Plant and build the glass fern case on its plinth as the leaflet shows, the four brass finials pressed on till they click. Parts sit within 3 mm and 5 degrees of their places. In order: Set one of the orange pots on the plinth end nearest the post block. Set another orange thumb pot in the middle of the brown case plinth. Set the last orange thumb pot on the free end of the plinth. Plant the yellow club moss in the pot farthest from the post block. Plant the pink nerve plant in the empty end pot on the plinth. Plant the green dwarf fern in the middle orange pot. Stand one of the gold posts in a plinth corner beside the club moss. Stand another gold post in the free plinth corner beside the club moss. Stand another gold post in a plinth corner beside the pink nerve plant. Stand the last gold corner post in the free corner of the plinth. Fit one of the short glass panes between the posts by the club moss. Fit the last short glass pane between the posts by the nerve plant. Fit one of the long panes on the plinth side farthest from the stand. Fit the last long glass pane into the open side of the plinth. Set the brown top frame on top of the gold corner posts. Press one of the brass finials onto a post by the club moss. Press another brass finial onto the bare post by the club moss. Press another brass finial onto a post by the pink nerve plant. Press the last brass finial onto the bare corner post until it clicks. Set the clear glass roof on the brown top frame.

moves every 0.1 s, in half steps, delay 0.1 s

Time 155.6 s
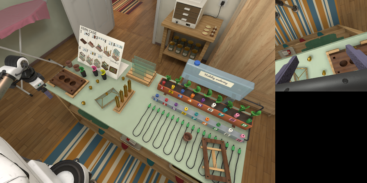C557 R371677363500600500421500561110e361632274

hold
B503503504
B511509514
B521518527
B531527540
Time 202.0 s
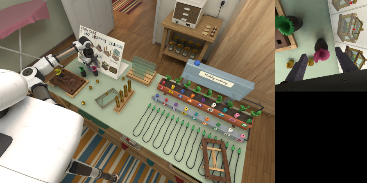C557 R422713442500600500552501585064e359658377

R500530500
R500516500
hold
hold
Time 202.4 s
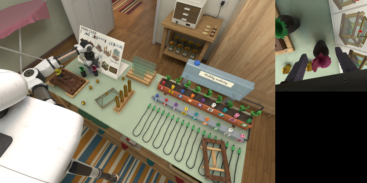C557 R422717442500600500552501585064e359660377

R500500500500500500497
R500500500500500500496
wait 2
R500500500500500500497
hold
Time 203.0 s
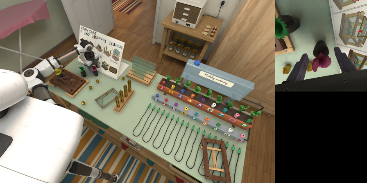C557 R422717442500600500552501585058e359660377

R500500500500500500497
hold
R500500500500500500497
hold
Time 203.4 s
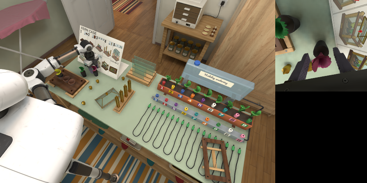C557 R422717442500600500552500585052e359660377

R500500500500500500497
hold
R498494500
R498466498
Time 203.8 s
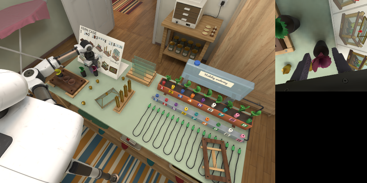C557 R422717442500600500552501585049e359660377

R495434497
R484412488e490450485
R468404479
R457402471
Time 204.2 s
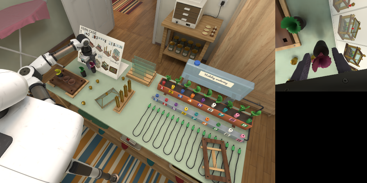C557 R417697439500600500552500585049e357652374

R450410466
R434434456e455470447
R421462448e445482434
R416502445e440504429
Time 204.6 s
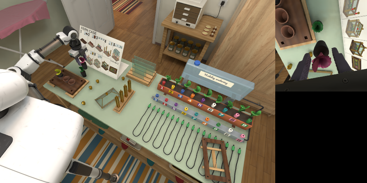C557 R404686430500600500552500585049e347646362

R418534446e440526427
R423556450e443536426
R428560453e452536429
R441554459
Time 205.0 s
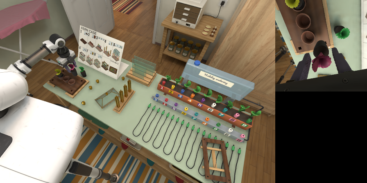C557 R386697418500600500552500585049e336652347

R454542469
R475522484
hold
R500500500
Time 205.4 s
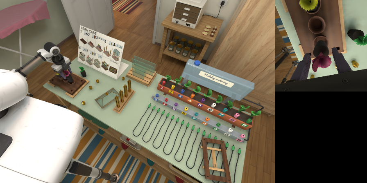C557 R382701415500600500552500585049e332656341

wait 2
R500504500
R500508500
R500522500
R500534500
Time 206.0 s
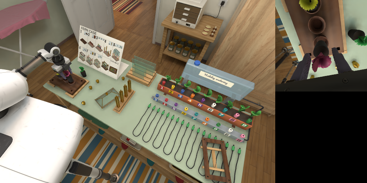C557 R382702415500600500552501585049e332657341

R500540502
R500538502e497512496
R500534500e497512496
R500526498e500512500
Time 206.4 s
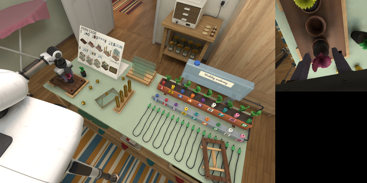C557 R382711415500600500552501585049e332661340

R502516498
R500506500
hold
hold
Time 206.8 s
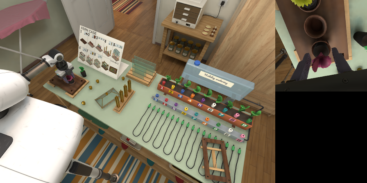C557 R382713415500600500552501585049e332662340

R500500500500500500515
hold
hold
hold
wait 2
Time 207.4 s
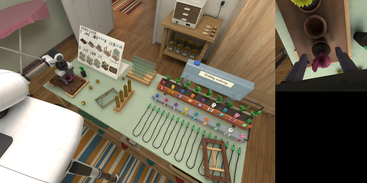C557 R382713415500600500552501585064e332662340

R500496500
R500472500
R500444502
R503420504e505458505
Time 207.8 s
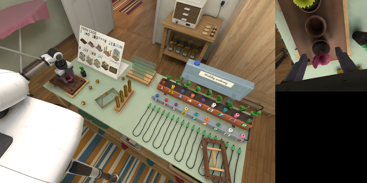C557 R382706415500600500552500585064e332659341

R505410507e510450513
R516416524e518446525
R527434542e530432538
R538476559e539452554
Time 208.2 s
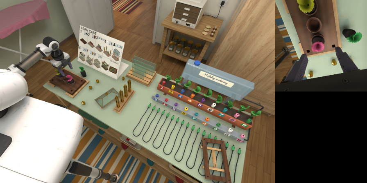C557 R385691420500600500552501585064e336647346

R544516570e541488566
R546542572e542514570
R543546568e541524566
R535542555e535520551
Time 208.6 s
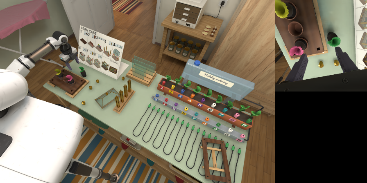C557 R394696435500600499552501585064e345648360

R525532541
R512516522
R503506508
hold
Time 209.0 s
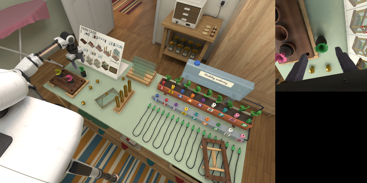C557 R398701440500600499552501585064e349650365

hold
R502514498
R502528498
R500538498
R500542500
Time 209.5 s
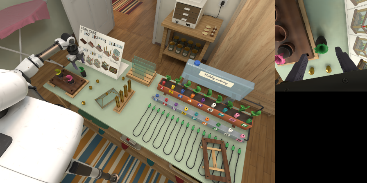C557 R398706440500600500552501585064e348653365

R500546500
R500546500e498516500
R500540500
R500530500
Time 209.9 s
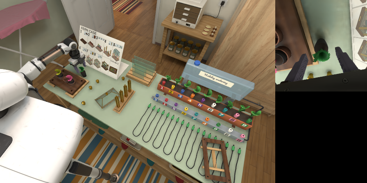C557 R398715440500600499552501585064e347657365

R500516500
hold
hold
hold
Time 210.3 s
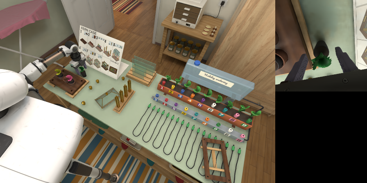C557 R398717440500600500552501585064e347658365

R500500500500500500497
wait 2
R500500500500500500496
hold
R500500500500500500497
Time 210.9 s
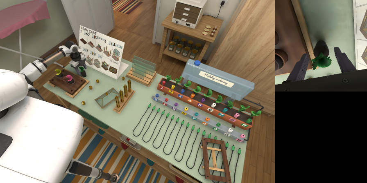C557 R398717440500600500552501585060e347658365

hold
R500500500500500500497
hold
R500500500500500500497
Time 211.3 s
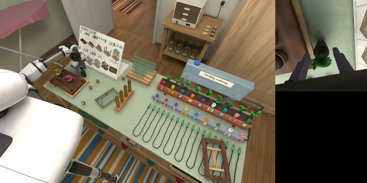C557 R398717440500600500552501585054e347658365

hold
R500500500500500500497
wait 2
R500482500
R500450498
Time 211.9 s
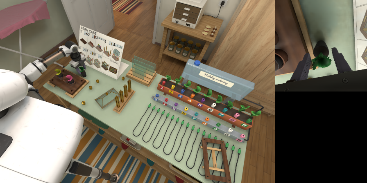C557 R398717440500600499552501585049e347657365

R489420494e496458488
R473406484e491450479
R457404474e480452463
R446408466e477458457
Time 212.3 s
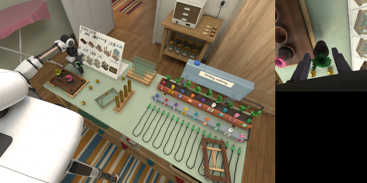C557 R393698437500600500552500585049e345648360

R439412463e476458451
R437416462
R433442460
R429486459
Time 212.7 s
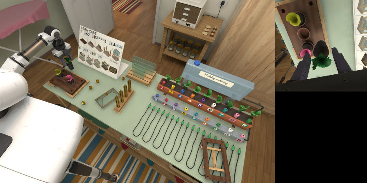C557 R381682430500600500552500585049e340641349

R437536464e467520449
R460578476e472538462
R480594487e481546481
R491582495e489538492
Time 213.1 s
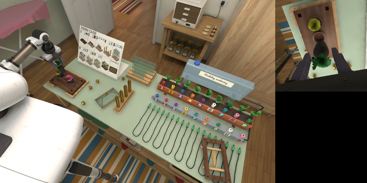C557 R370692423500600500552500585049e334648341

R496554499
R500524498
hold
hold
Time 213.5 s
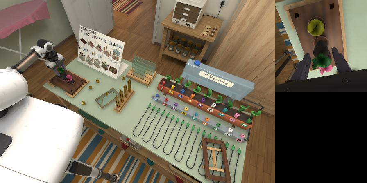C557 R369701423500600500552501585049e333652340

hold
R500502502
R500510502
R500522500
R500534498
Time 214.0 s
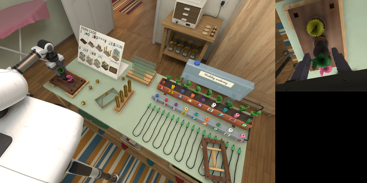C557 R369703423500600500552501585049e333653341

R500538500
R500536500
R500534500e497510496
R500528500
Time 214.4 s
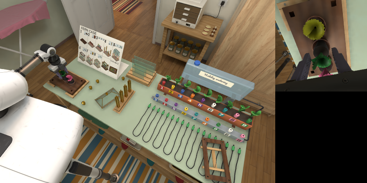C557 R369711423500600499552501585049e332657340

R500516500
hold
hold
R500500500500500500512
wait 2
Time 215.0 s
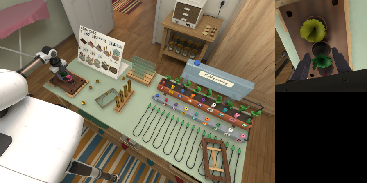C557 R369713423500600500552501585049e332658340

hold
hold
hold
R500494500
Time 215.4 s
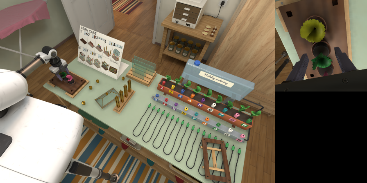C557 R369713423500600500552501585061e332658340

R502468500
R504438499500502500500
R510414496500504500500e506456501
R521406491500508500500e508450501
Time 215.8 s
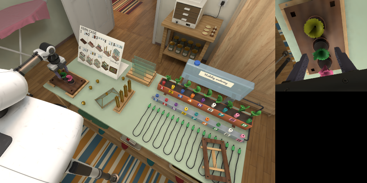C557 R370702422500600500553500585061e333652341

R546422482500518500500e509460505
R570448472500528500500e510474511
R584472466500534500500e510486515
R585486464500536500500e508494515
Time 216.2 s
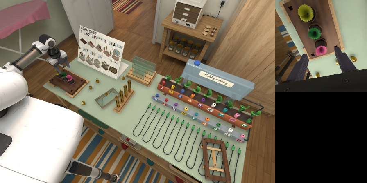C557 R383690417499600500568500574061e335646342

R585494462498536498500e509500521
R587496462498538498500e512496524
R587496460500538500500e514496526
R586494458500536500500e517496530
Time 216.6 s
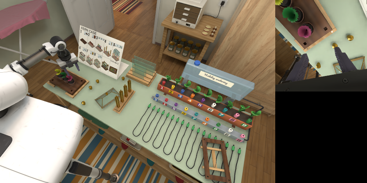C557 R402688409499600500585500552061e337645347

R584496456500536500500e520496533
R582496456498536500500e522496537
R582494456498536498500e527496540
R582494454500536498500e533492541
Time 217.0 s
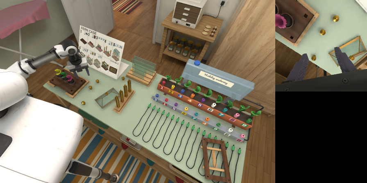C557 R420687400499600500596501528061e342644355

R581496452500536500500e536492545
R581496450500536500500e540494548
R581496450500536498500e544490548
R579494449500536498500e552488548
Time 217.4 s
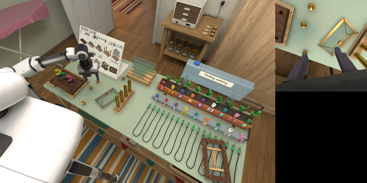C557 R437686389499600500600501501061e351642365

R578494447498536500500e555488550
R578494447498536500500e563488551
R578496445500536500500e571486549
R576496443500536498500e572486545
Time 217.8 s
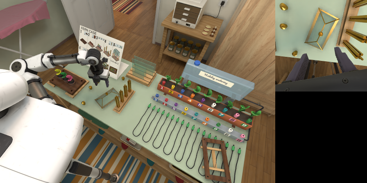C557 R454685378499600500597501474061e364638376

R576496443500536498500e576486542
R572498444500534500500e579488540
R559500452498528500500e570492531
R545500464498522498500e554496522
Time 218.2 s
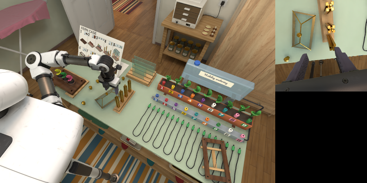C557 R468685366499600500588501452061e381636384

R525498480500512498500
hold
R500500500500500500500
hold
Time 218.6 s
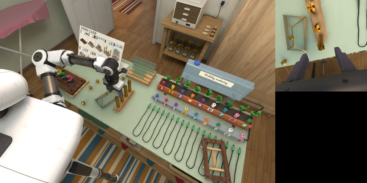C557 R472684364499600500585500447061e385635386

R500504502500500500473
R500514502
R502528502500498500500
R502536500
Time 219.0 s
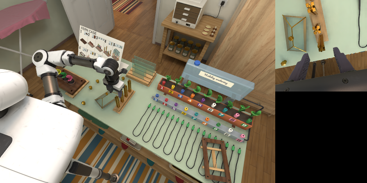C557 R472688364499600500585501448035e385637386

R500536500e499514504
R500536500e496510503
R500536500
R500534500
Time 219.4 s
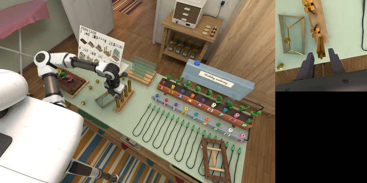C557 R472695364499600500585501448034e385640387

R500528500
R500516500
hold
hold
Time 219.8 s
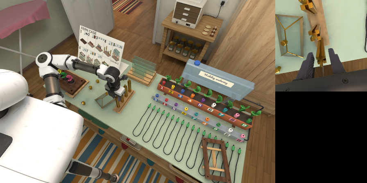C557 R472699364499600500585500448034e385642388

R500500498500500500466
hold
hold
hold
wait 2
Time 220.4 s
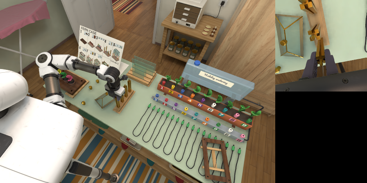C557 R472699364499600500585500448018e385642388

R498494502
R498464502
R497432505500498500500e492470489
R481414517500492500500e474462478
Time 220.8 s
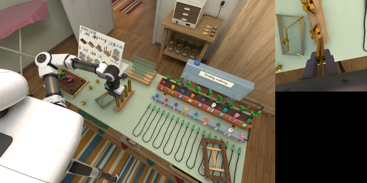C557 R472692364500600500585500448018e384639387

R460414531500484500500e452468469
R439432548500476500500e431486463
R423454561500470500500e420500456
R413470565500468500500e417508451
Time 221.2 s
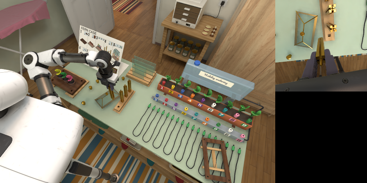C557 R460678374500600500593500463018e371635379

R409478565500466500500e421510448
R407484564500466502500e427512447
R407484562500466502500e434504444
R406484560500466502500e440478429
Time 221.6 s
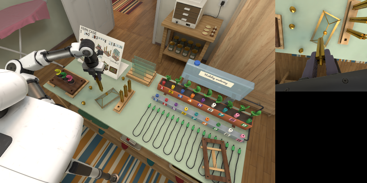C557 R440674387500600499599500487018e355637367

R404482558500466500500e446476428
R401484554500464500500e454492439
R401484553502464500500e461502450
R401484551500466502500e468502454
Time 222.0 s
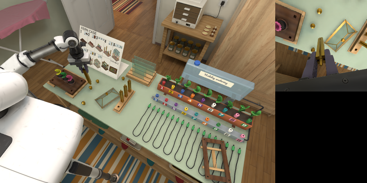C557 R419670399500600499599500513018e344635354

R400482549500466502500e473502458
R398484547500464502500e477500461
R396484543500464500500e480498463
R395484539500466500500e485496468
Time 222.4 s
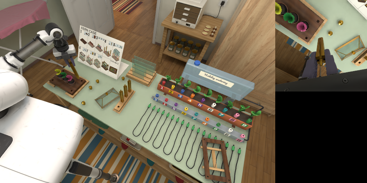C557 R397667409500600499592500538018e339635345

R397484537500466502500e488498474
R397484537500466502500e490498477
R394484535500466500500e493496481
R394484531500466500500e495494485
